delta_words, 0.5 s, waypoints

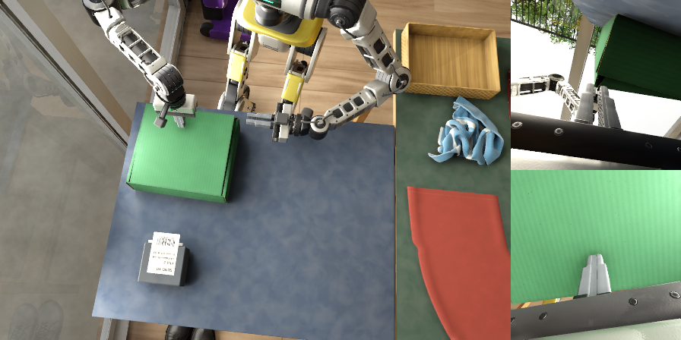R -227 1097 487, -1 99 -13, -99 0 10, 0. L -19 1119 509, -99 0 14, -14 7 -99, 8. Base. Camera 1220, 0 96 29, 100 0 0

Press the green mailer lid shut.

R down 14 away 2 tipaway 2 L right 0 open 1 B500500500
